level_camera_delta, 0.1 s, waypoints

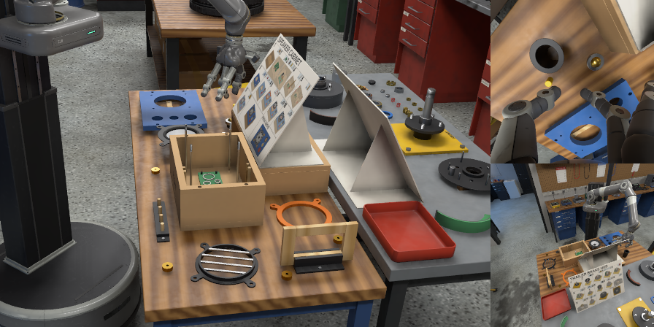R -17 786 2034, -3 100 -5, -52 -6 -85, 35, tips 0 -33 176, 30 125 157, 0 25 178, -30 125 157. Base. Camera 1694, 2 47 88, 100 -5 0

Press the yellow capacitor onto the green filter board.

R513525538501500499472t500516495i500497503m500474490r500495504
